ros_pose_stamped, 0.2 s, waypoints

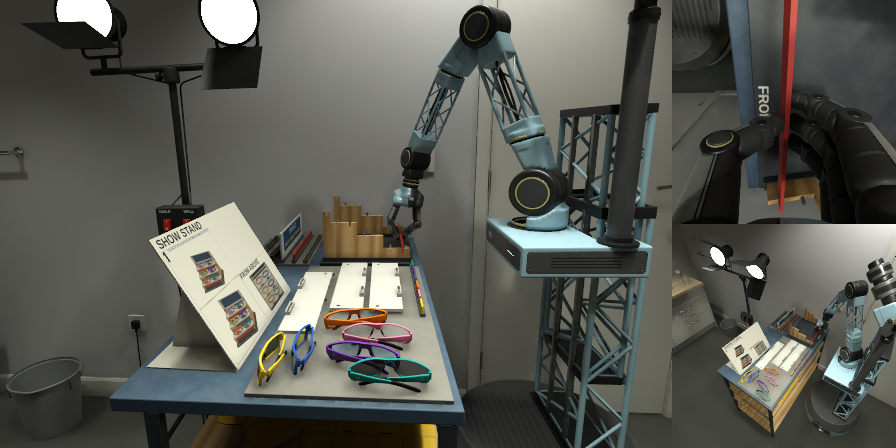R 440 -276 70, 18 1 -98, 98 -2 18, 0, tips 0 -10 173, 30 12 178, 0 12 179, -30 13 178. Base. Camera 527 1260 452, 10 -97 -22, -99 -9 -3
pose: {position: {x: 0.4397, y: -0.2759, z: 0.0700}, orientation: {x: 0.711, y: 0.697, z: 0.070, w: 0.059}}
gripper: {position: 0.0000}
thumb: {thumb_x: 0.0000, thumb_y: -0.0102, thumb_z: 0.1733}
index: {index_x: 0.0303, index_y: 0.0122, index_z: 0.1784}
middle: {middle_x: 0.0000, middle_y: 0.0123, middle_z: 0.1788}
ring: {ring_x: -0.0303, ring_y: 0.0127, ring_z: 0.1779}
base: {forward: 0.0000, left: 0.0000, turn_left: 0.000}

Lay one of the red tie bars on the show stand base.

pose: {position: {x: 0.4399, y: -0.2765, z: 0.0661}, orientation: {x: 0.711, y: 0.697, z: 0.070, w: 0.061}}
thumb: {thumb_x: 0.0000, thumb_y: 0.0090, thumb_z: 0.1640}
index: {index_x: 0.0303, index_y: -0.0010, index_z: 0.1725}
middle: {middle_x: 0.0000, middle_y: -0.0016, middle_z: 0.1727}
ring: {ring_x: -0.0303, ring_y: 0.0000, ring_z: 0.1727}
